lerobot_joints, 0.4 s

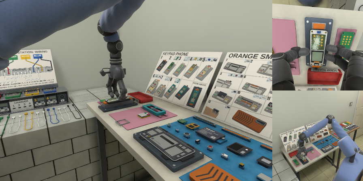R joints 119 17 -111 108 -69 22 100, 690 39 44, 0 2 -100, 18 98 2, 45, tips 0 -35 158, 15 33 160, -15 33 160. Torso joints 460. Base. Camera 209 -685 303, 62 74 -25, 76 -65 -3
{"j1.pos": 118.8, "j2.pos": 17.0, "j3.pos": -111.0, "j4.pos": 107.9, "j5.pos": -69.0, "j6.pos": 22.0, "j7.pos": 100.3, "grip.pos": 30, "thumb_x.pos": 0.0, "thumb_y.pos": -34.6, "thumb_z.pos": 158.5, "index_x.pos": 15.2, "index_y.pos": 33.0, "index_z.pos": 159.9, "middle_x.pos": -15.2, "middle_y.pos": 32.9, "middle_z.pos": 159.8, "t1.pos": 459.7, "forward.pos": 0.0, "left.pos": 0.0, "turn_left.pos": 0.0}

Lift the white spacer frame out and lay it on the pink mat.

{"j1.pos": 118.8, "j2.pos": 17.0, "j3.pos": -111.0, "j4.pos": 107.8, "j5.pos": -69.0, "j6.pos": 22.0, "j7.pos": 100.2, "grip.pos": 24, "thumb_x.pos": 0.0, "thumb_y.pos": -31.6, "thumb_z.pos": 158.5, "index_x.pos": 15.2, "index_y.pos": 28.0, "index_z.pos": 159.9, "middle_x.pos": -15.2, "middle_y.pos": 27.9, "middle_z.pos": 159.8, "t1.pos": 459.7, "forward.pos": 0.0, "left.pos": 0.0, "turn_left.pos": 0.0}
